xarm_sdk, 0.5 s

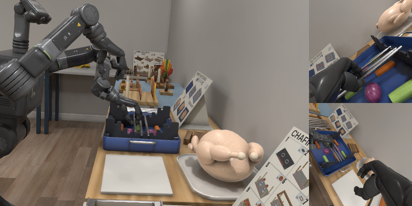R 422 -294 1182, 0 0 -100, 90 43 0, 32, tips 15 23 124, 23 71 125, 7 70 126, -10 40 66, -21 39 60. L 523 38 929, 35 -3 -94, -94 6 -35, 7, tips 15 -36 124, 21 -59 125, 5 -58 125, -12 -56 121, -28 -55 109. Base. Camera 488 -1456 1349, 8 97 -21, 99 -6 8
right.set_servo_cartesian([422.3, -294.1, 1182.1, 179.8, 0.1, 115.2])
right.set_gripper_position(287)
right.move_thumb(14.6, 23.2, 124.1)
right.move_index(23.3, 70.7, 125.2)
right.move_middle(6.6, 70.5, 125.5)
right.move_ring(-9.9, 40.2, 65.8)
right.move_little(-21.3, 39.4, 59.5)
left.set_servo_cartesian([523.3, 37.6, 929.1, -159.6, -0.4, -93.5])
left.set_gripper_position(62)
left.move_thumb(15.3, -36.5, 124.3)
left.move_index(20.8, -58.6, 125.2)
left.move_middle(4.5, -58.3, 125.0)
left.move_ring(-12.3, -56.3, 121.4)
left.move_little(-27.9, -55.1, 109.2)
base.move(0.0, 0.0, 0.0)

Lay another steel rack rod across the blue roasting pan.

right.set_servo_cartesian([422.2, -293.9, 1182.2, 179.9, 0.2, 115.2])
right.set_gripper_position(285)
right.move_thumb(14.7, 23.8, 124.1)
right.move_index(23.3, 70.6, 125.2)
right.move_middle(6.5, 69.8, 125.6)
right.move_little(-21.1, 39.5, 59.5)
left.set_servo_cartesian([523.0, 37.3, 920.3, -160.1, 2.6, -93.5])
left.set_gripper_position(0)
left.move_thumb(14.3, -43.5, 121.8)
left.move_index(20.8, -54.6, 124.2)
left.move_middle(4.5, -56.8, 124.5)
left.move_ring(-11.9, -55.3, 121.3)
left.move_little(-27.8, -55.0, 109.2)
base.move(-0.2, 0.0, 0.0)
